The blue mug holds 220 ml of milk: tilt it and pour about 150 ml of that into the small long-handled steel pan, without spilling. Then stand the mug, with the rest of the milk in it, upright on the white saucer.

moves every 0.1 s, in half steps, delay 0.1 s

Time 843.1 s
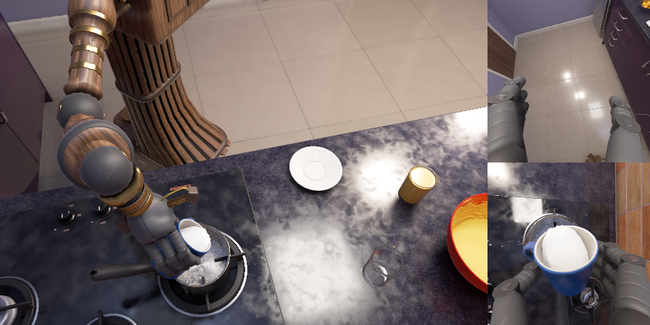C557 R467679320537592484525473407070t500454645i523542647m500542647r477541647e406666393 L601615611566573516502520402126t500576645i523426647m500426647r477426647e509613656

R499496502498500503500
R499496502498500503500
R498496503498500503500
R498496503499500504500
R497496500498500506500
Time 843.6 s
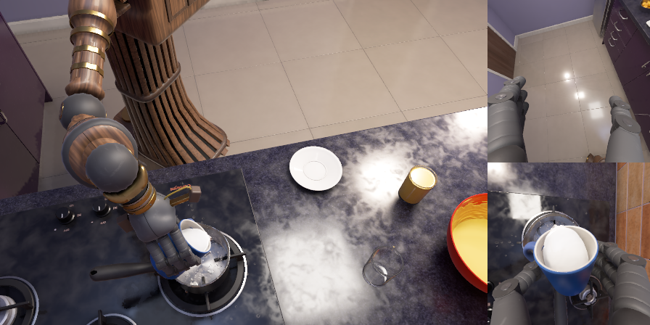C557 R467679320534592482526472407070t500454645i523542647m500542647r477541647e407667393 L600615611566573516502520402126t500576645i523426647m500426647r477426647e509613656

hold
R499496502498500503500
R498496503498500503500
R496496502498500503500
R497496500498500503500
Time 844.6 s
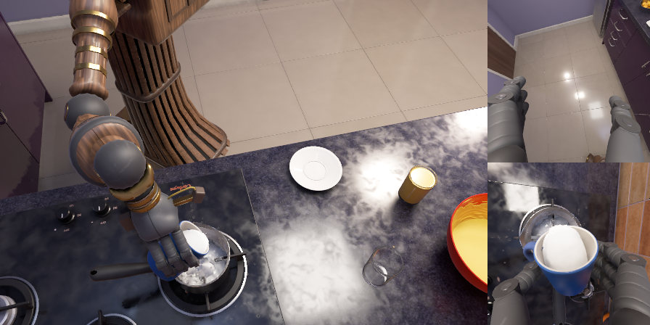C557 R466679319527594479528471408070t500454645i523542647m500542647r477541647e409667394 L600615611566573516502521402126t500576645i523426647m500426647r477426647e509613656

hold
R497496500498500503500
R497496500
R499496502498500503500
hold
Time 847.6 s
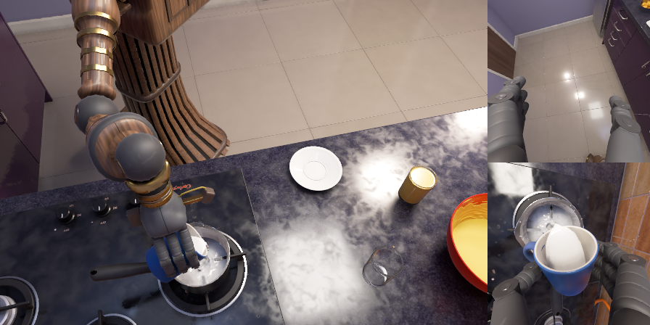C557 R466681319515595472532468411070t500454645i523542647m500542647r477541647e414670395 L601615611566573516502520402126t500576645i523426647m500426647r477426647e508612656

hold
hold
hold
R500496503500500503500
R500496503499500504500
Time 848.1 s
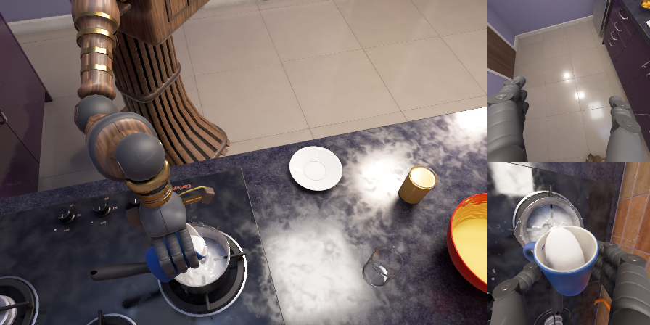C557 R466680319514595472532468411070t500454645i523542647m500542647r477541647e414670395 L600615611566573516502520402126t500576645i523426647m500426647r477426647e509613656

R500498503498500503500
R500498503498500503500
hold
R499496502499500502500
R499496502498500503500
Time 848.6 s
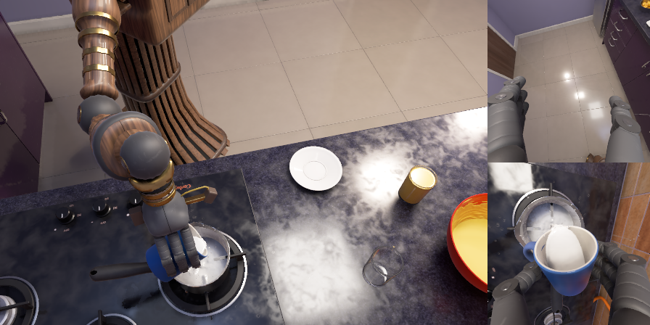C557 R466681319512595471533468411070t500454645i523542647m500542647r477541647e415670395 L600615611566573516502520402126t500576645i523426647m500426647r477426647e508612656

hold
R500496503498500503500
hold
R500498503499500502500
R499496502499500502500
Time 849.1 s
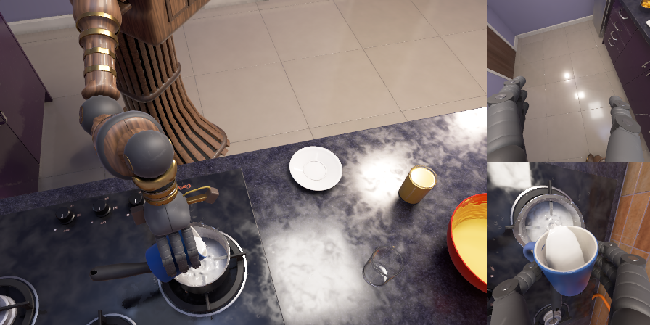C557 R466681319509595469533468411070t500454645i523542647m500542647r477541647e416671395 L601615611566573516501521402126t500576645i523426647m500426647r477426647e509612656

R500496503499500504500 L499500502
R505496504499498504500 L500502503
R506498502498498503500
L500498503
R498496503499502502500
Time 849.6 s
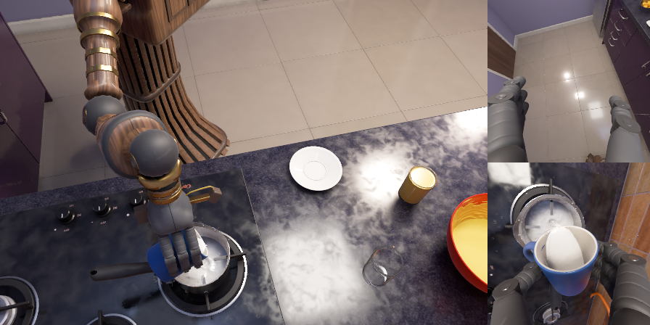C557 R467681319507594468535468412070t500454645i523542647m500542647r477541647e417671396 L601615611566573516502520402126t500576645i523426647m500426647r477426647e509614656

R496496502498502503500
hold
R499496502501500498500
R497494500506500492500
R496492502511500483500 L499500502
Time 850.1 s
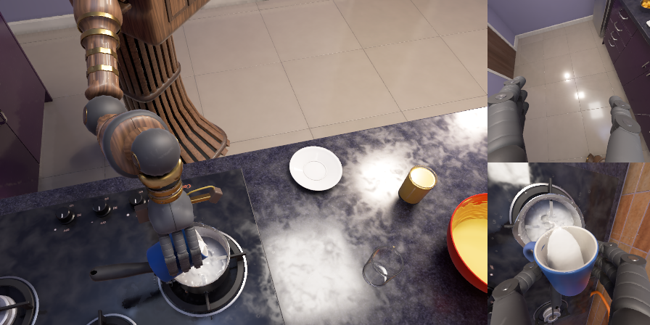C557 R466681319507594468535468412070t500454645i523542647m500542647r477541647e418671396 L601615611566573516502520402126t500576645i523426647m500426647r477426647e509613656

R497488500511500476500
R500488503515500471500
R504486505517500468500
R506486505517500468500
R506486505517500468500
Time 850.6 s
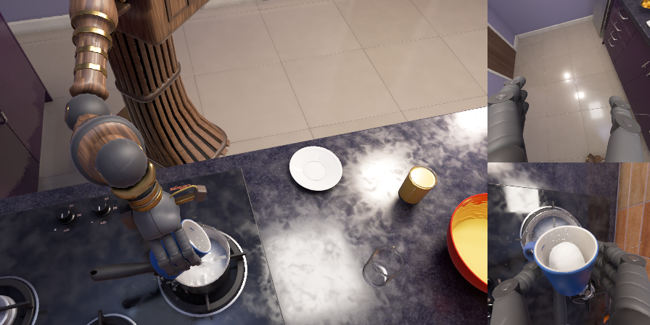C557 R467679320531593480526472408070t500454645i523542647m500542647r477541647e409668394 L601615611566573516502520402126t500576645i523426647m500426647r477426647e509613656

R504488505518500466500
R501488506518498466500 L496498502
R498490503518500466500
R496492499518500466500 L501500498
R495496496517500468500
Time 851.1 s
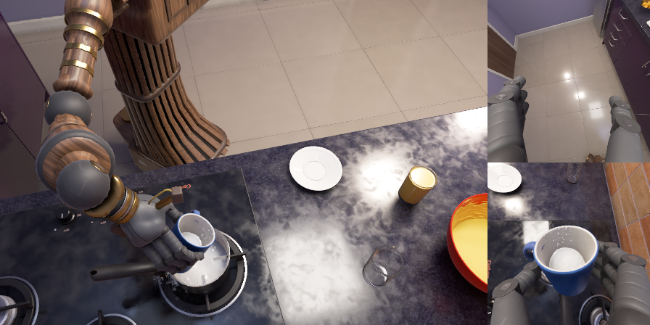C557 R469676321559580496519481404070t500454645i523542647m500542647r477541647e399665393 L600615612566573517502521402126t500576645i523426647m500426647r477426647e508612656

R495496496517500468500
R491498498517500471500
R488500499516500472500
R490500497512500474500 L499498502
R492500497510500480500 L499500502
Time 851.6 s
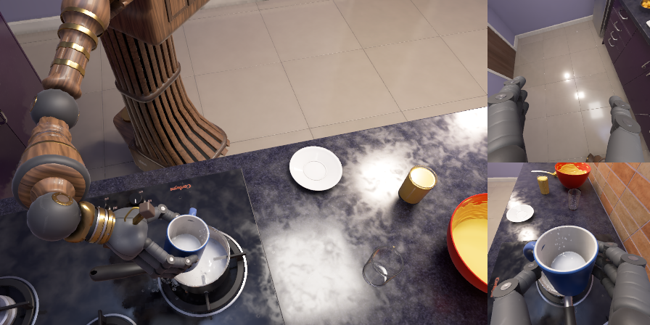C557 R468676320580560506515491402070t500454645i523542647m500542647r477541647e392664394 L600615611566573516502520402126t500576645i523426647m500426647r477426647e508612656

R494500498508500486500
R496500499506500489500 L500500503
hold
hold
R499498502
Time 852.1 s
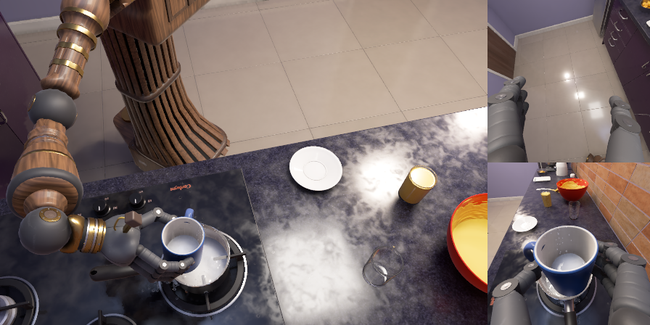C557 R467677320586551509514495401070t500454645i523542647m500542647r477541647e391664394 L601615611566573516502520402126t500576645i523426647m500426647r477426647e509613656

hold
hold
hold
hold
R495494504
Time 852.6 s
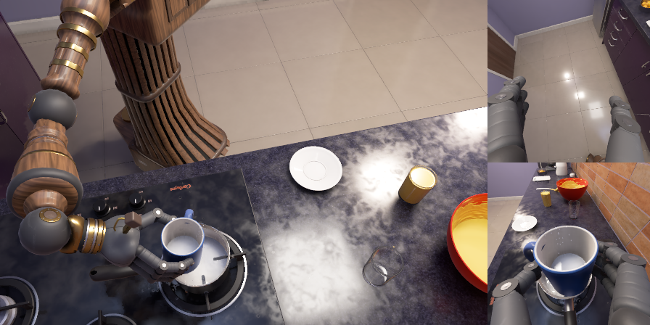C557 R466677320585551509514495401070t500454645i523542647m500542647r477541647e390664394 L601615611566573516501520402126t500576645i523426647m500426647r477426647e509613655

R498496503
R503498502
hold
hold
R506494509
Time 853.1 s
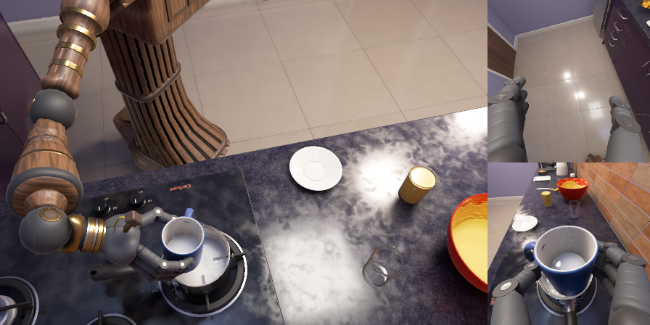C557 R467677320585551509514495401070t500454645i523542647m500542647r477541647e390664394 L601615611566573516502520402126t500576645i523426647m500426647r477426647e509613656

R515494519501500498500
R527494531501498498500
R537494541501498498500 L500500500
R552494554502496497500
R563496563502494494500
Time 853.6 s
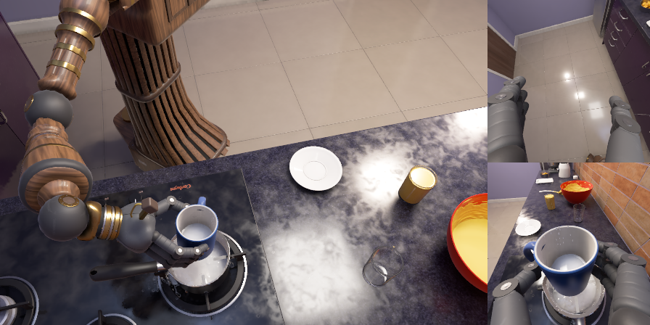C557 R474676327586550511515495401070t500454645i523542647m500542647r477541647e387666395 L601615611566573517502521402126t500576645i523426647m500426647r477426647e509613656

R571496569504494491500
R570498573506492492500
R570500573506492492500
R571504569504492491500 L501500498
R570506566504492491500
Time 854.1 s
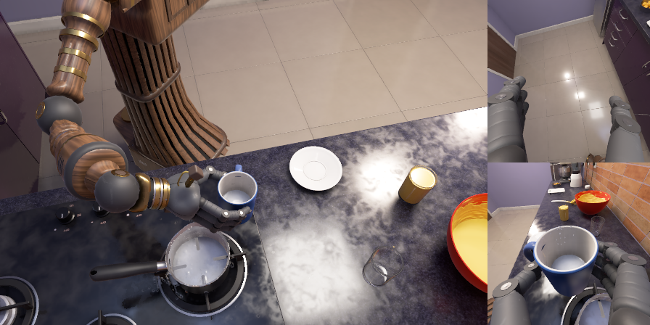C557 R495676347588543519522498402070t500454645i523542647m500542647r477541647e389674398 L600615612566573517502521402126t500576645i523426647m500426647r477426647e508612656

R571506569506492492500
R571508572505492494500
R571512572502492497500
R572516570501492498500
R571518569501492498500
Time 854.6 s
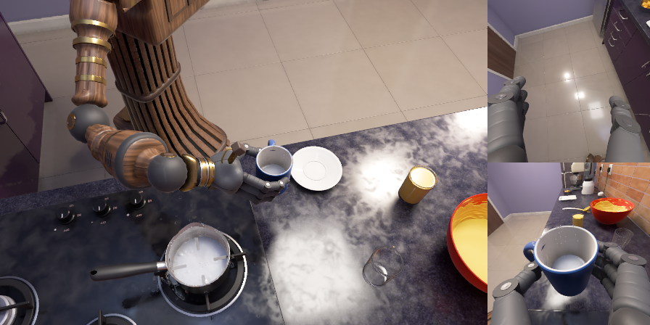C557 R515680366589538527529500404070t500454645i523542647m500542647r477541647e402686403 L600615611566573516502520402126t500576645i523426647m500426647r477426647e508612656

R568522569500492500500
R565526570500492500500
R566534568498492499500 L498498503
R569542565500492500500 L500500503
R565554560500492500500
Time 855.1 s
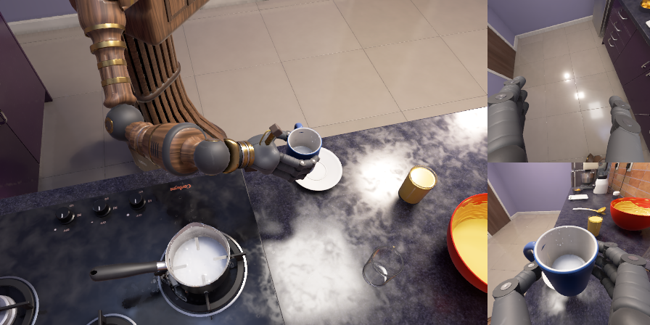C557 R534688384587538533536500407070t500454645i523542647m500542647r477541647e419698413 L600615611566573516502521402126t500576645i523426647m500426647r477426647e509613655

R556562552500492500500
R541572542
R527574531500498500500 L496496502
R511568518
R504554508
